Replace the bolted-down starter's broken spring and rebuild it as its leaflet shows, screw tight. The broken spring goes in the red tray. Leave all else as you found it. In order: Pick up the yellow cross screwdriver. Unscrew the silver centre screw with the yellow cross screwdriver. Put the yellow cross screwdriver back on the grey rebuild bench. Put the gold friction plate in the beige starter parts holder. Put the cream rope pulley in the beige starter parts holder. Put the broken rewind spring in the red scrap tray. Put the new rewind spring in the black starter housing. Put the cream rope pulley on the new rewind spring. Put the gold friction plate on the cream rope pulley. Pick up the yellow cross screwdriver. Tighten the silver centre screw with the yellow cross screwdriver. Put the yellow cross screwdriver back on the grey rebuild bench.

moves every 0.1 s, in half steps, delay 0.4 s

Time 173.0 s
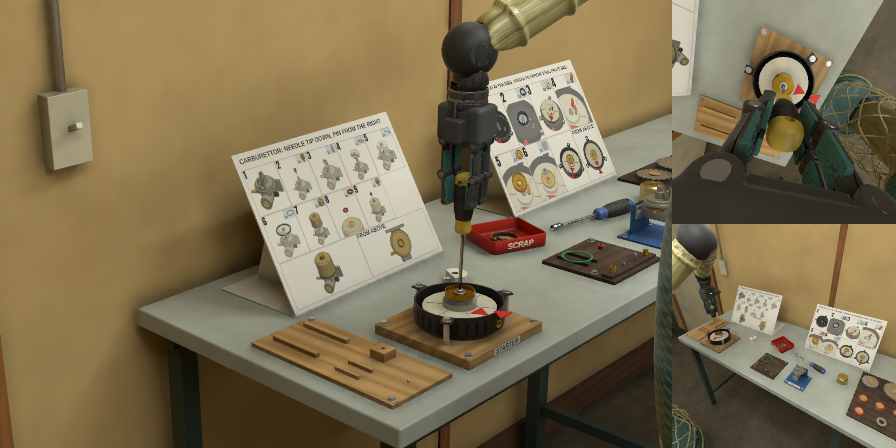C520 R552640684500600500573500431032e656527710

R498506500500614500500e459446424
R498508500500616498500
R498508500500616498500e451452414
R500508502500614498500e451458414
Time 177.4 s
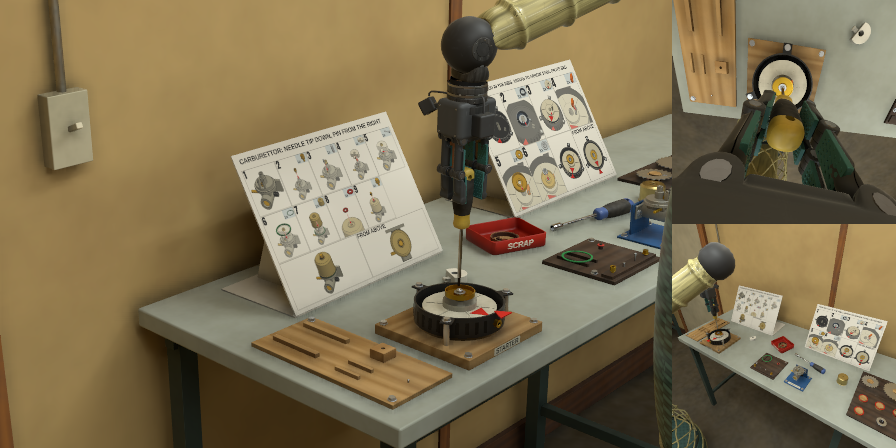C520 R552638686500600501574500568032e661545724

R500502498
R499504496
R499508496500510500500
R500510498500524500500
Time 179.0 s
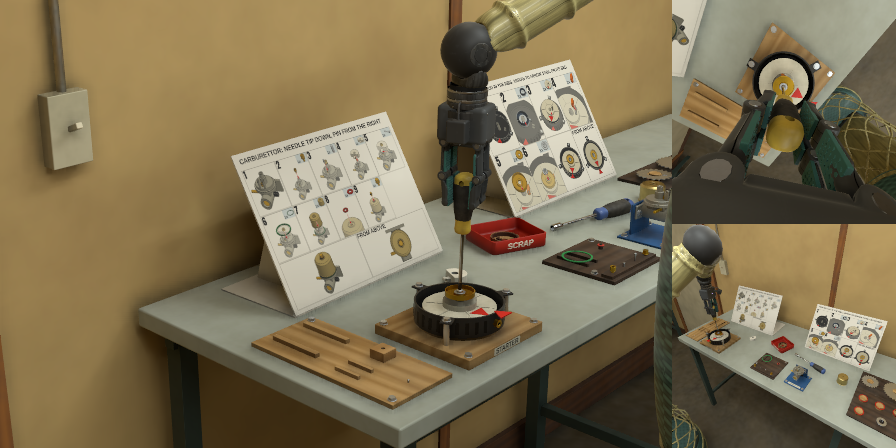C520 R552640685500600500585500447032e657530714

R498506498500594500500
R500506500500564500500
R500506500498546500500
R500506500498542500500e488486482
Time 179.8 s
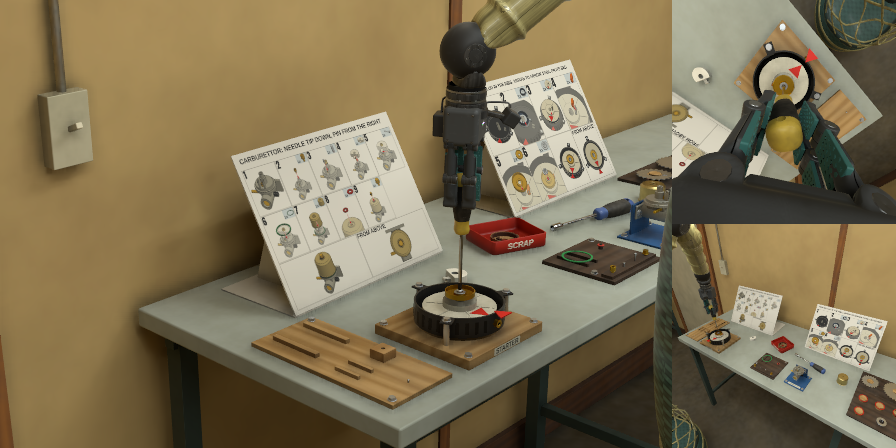C520 R551640684500600501467501406032e649511693

hold
hold
R500484498
R503468504502500502500
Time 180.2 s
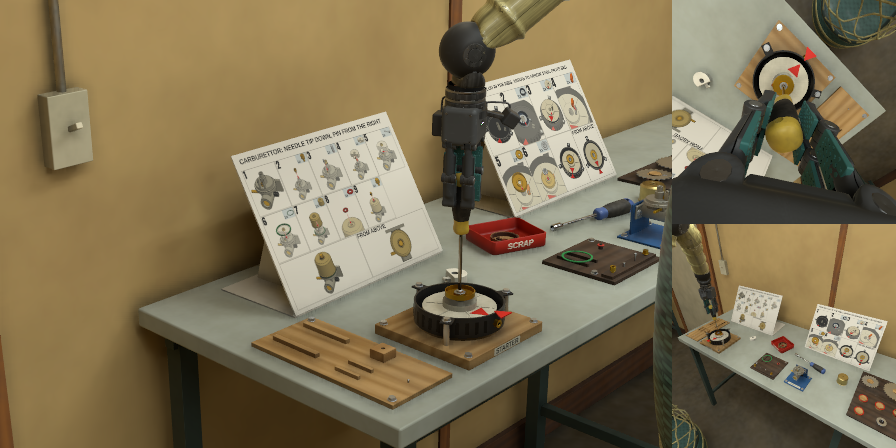C520 R551640685500600501466501406031e649511694

R512462530505504507500
R524468561508510513500
R532482585512512518500e573494500
R535496601516514521500e571496499
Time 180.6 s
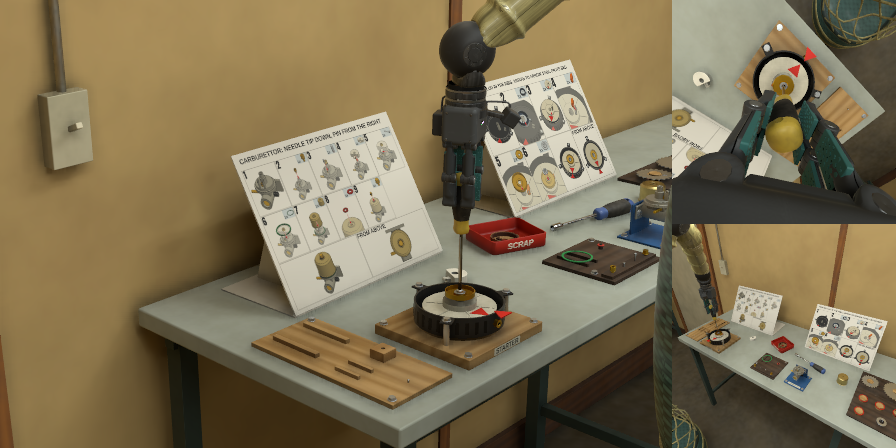C520 R551639685500600501466501406031e649511693

R537504607517516523500e565496498
R536508605517516523500e556496494
R538514605517514523500e546496493
R538522605517514523500e531496492
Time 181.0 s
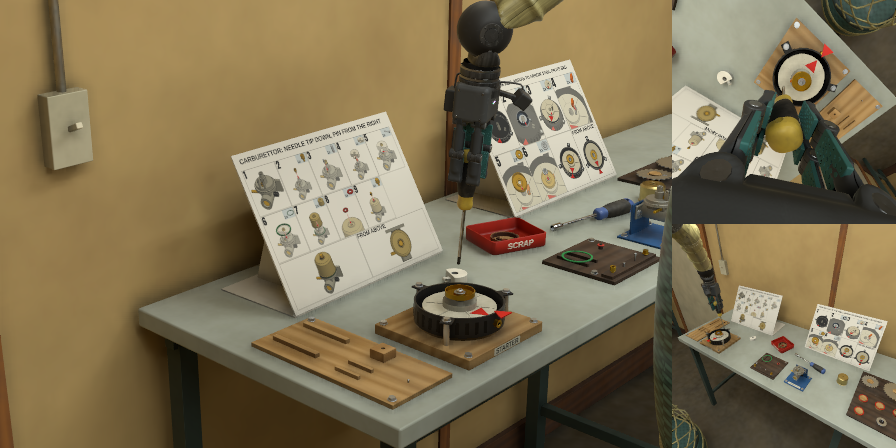C520 R556633696491599507460503408031e662509693

R538528603515514524500e515494491
R535534597515514524500e493490487
R527528576512512518500e472484483
R519524556508508513500
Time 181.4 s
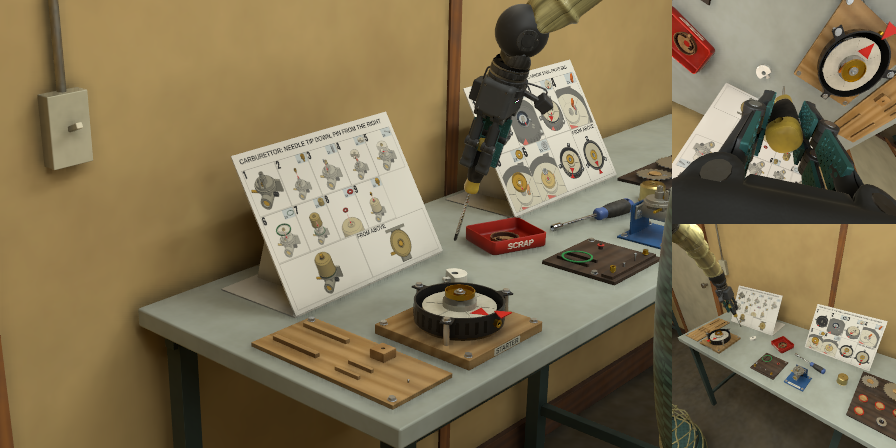C520 R564635719476595519449504414031e674509693

R514520544508506511500
R516522542506506511500e468496494
R513536534503504507500
R511558528503504507500e552570582
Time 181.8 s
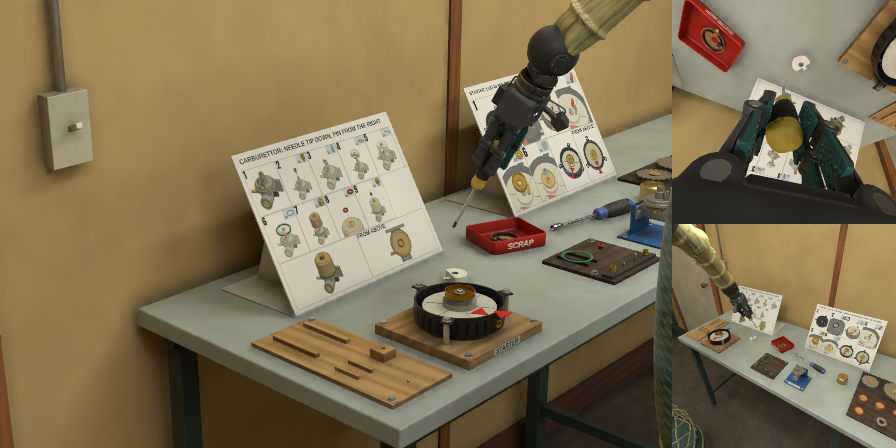C520 R571641740463588530441503419031e675508692

R509570525e561588594
R507572513503502506500e559592588
R509572496e549590576
R519560482500500500500e545570555
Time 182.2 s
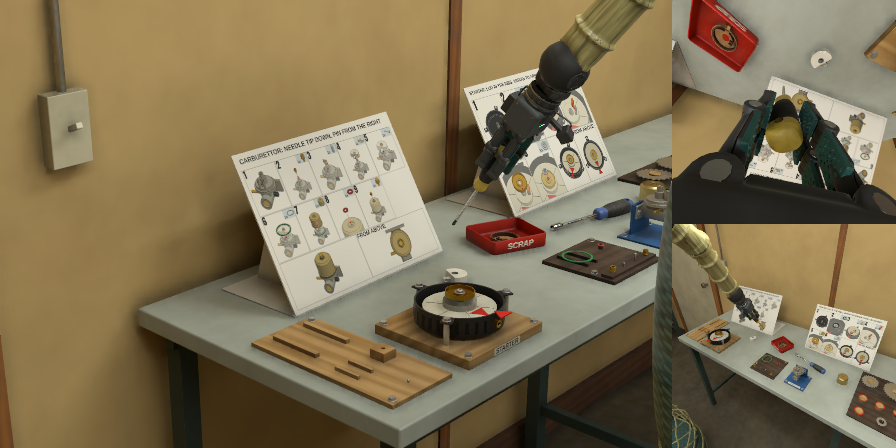C520 R574647749458584535437501422031e670509692

R532546474497500496500e534542528
R540546464492500491500e503510507
R547566457484500483500e448480492
R549590458474500472500e382450480
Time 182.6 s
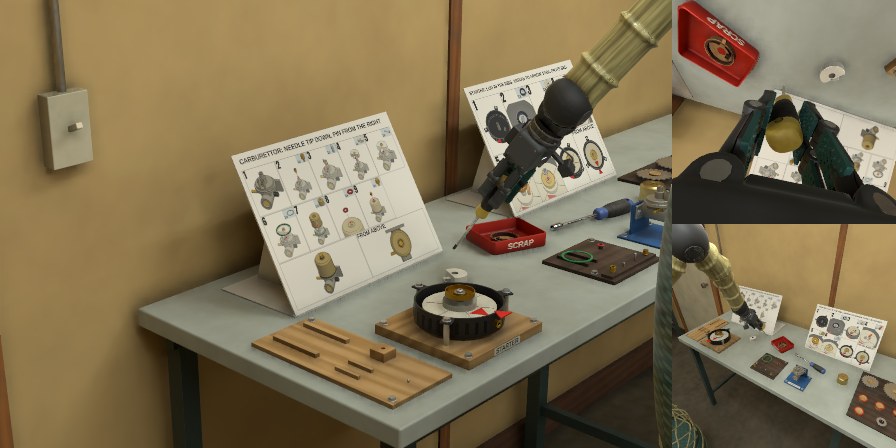C520 R576663752456582537436501423031e681527710

R535590469476498470500e352448479
R525578473479498475500
R518560478484500481500
R514546489489500486500
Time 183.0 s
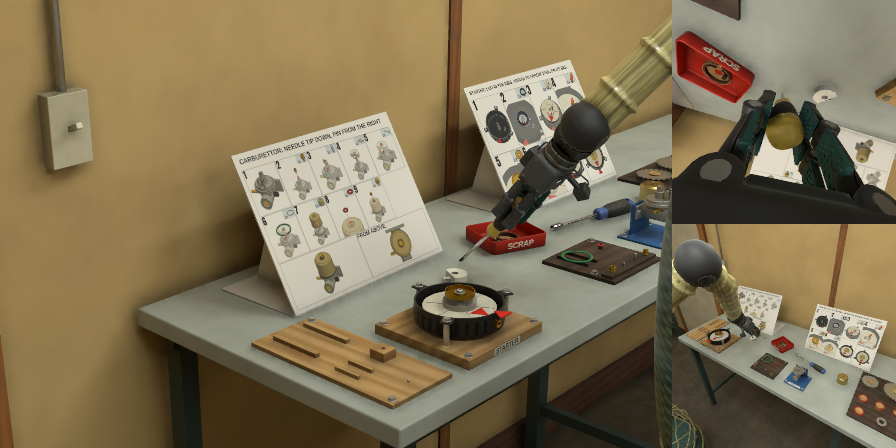C520 R585673745458583536435501424033e690537717

R509540494492500489519
R503526495
hold
R502498498
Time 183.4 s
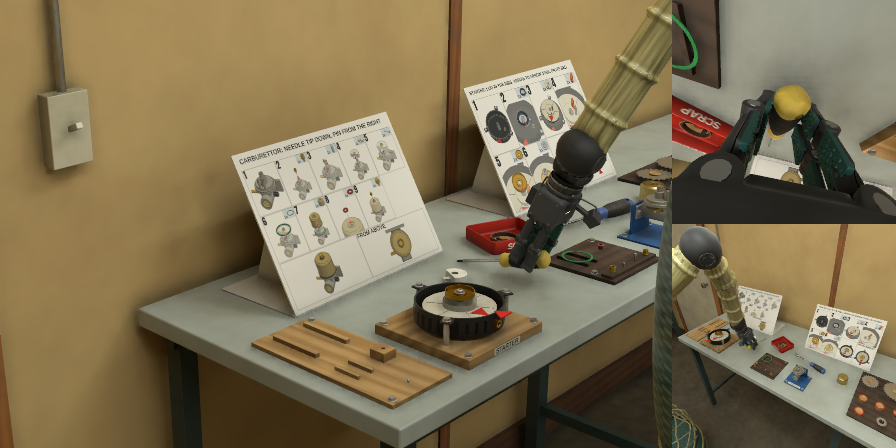C520 R591689740472593524436501423033e667532715

hold
hold
R507472495500500500512e480462467
R514446487500500500525e468432439
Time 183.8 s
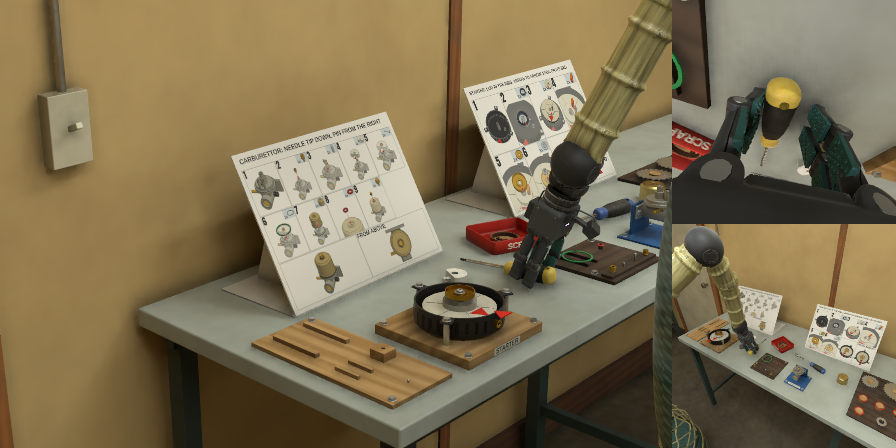C520 R592695739476595521436501423052e659533715

R511434484e467426431
R510442486e460434430
R509448492500500498500e434434419
R513448493500500498513e403434398
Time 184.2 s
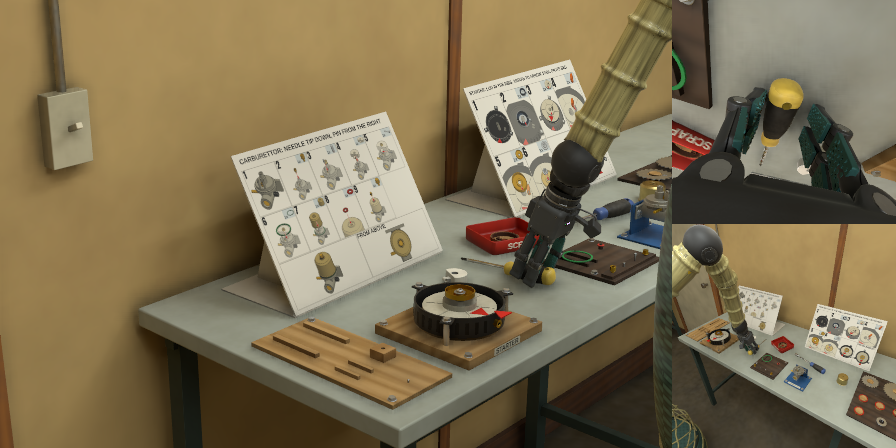C520 R593693739476595521436501423053e657529713

R522438496503500495500e388436381
R530432498505502493500e389444375
R543430500506502491515e401456376
R556430508508502488500e414466378
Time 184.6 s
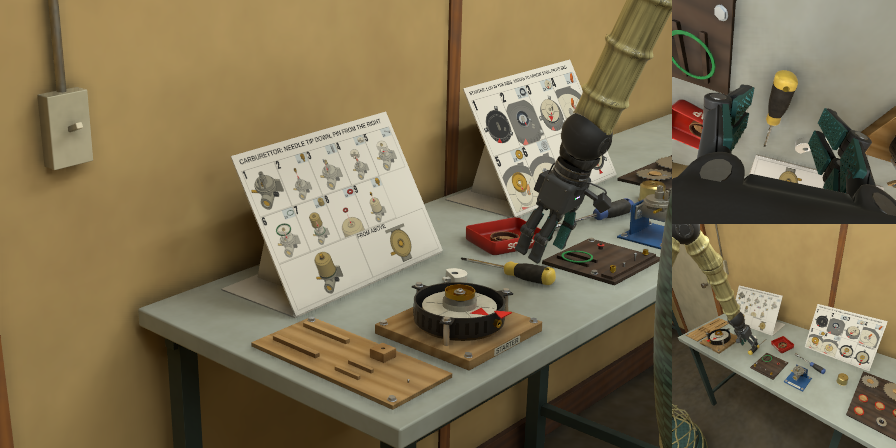C520 R595680736476595521436501423077e649515698

R557434510508502488512e431476395
R544446506508502488500
R527466505
hold
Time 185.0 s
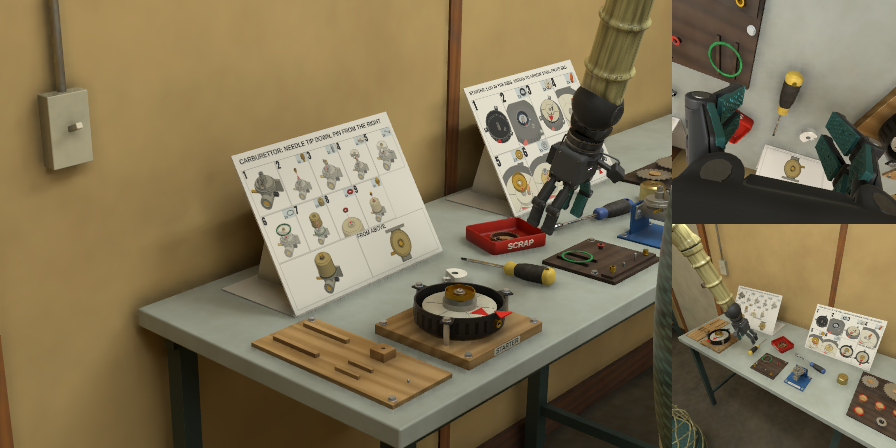C520 R602666736480595524436506424100e629502672

hold
R500502500
hold
hold
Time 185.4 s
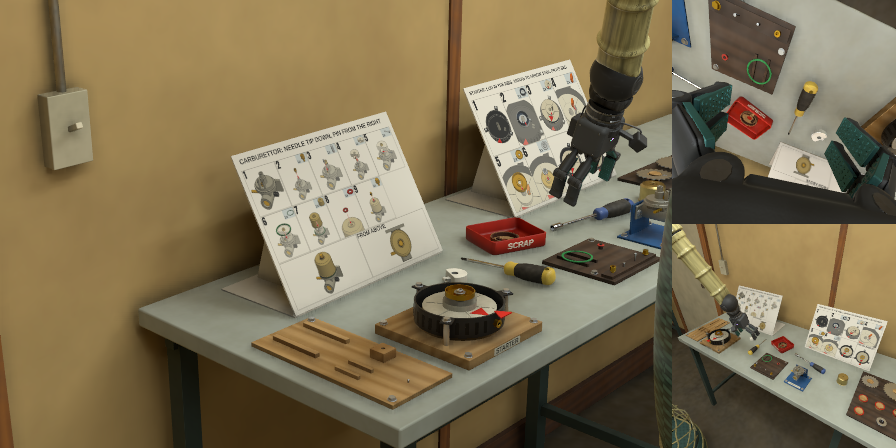C520 R611654738486595529435514425112e618498655

hold
hold
hold
hold
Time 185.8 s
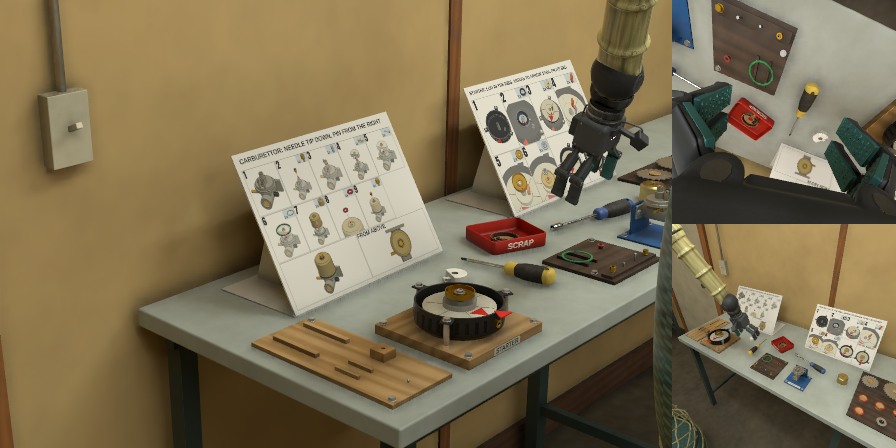C520 R611654738487595529435514425112e618499655

hold
hold
hold
hold
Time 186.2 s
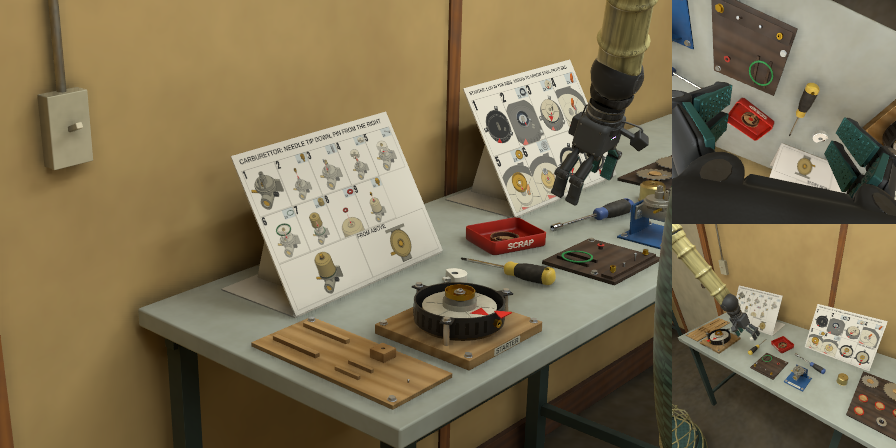C520 R611654738487595529435514425112e617499655

hold
hold
hold
hold
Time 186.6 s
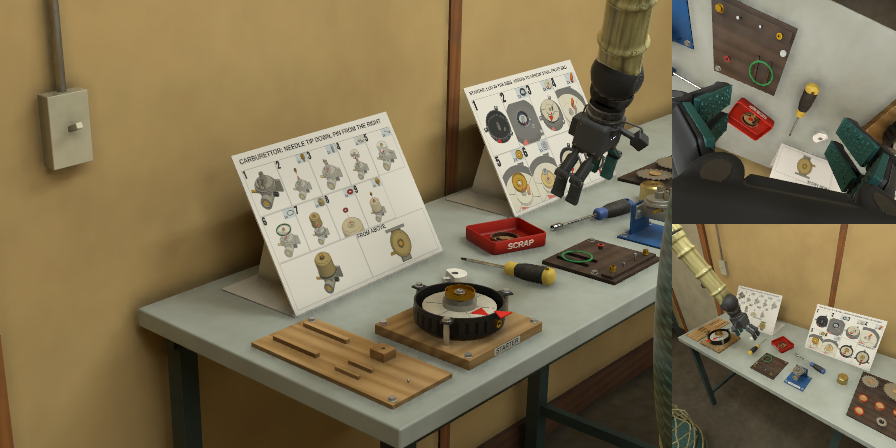C520 R611654738487595529435514425112e617499655

hold
hold
hold
hold
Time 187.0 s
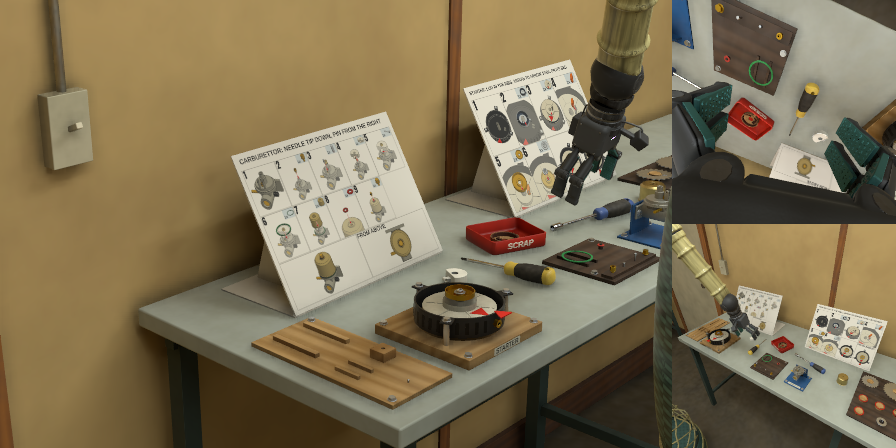C520 R611654738487595529435514425112e617499655

done
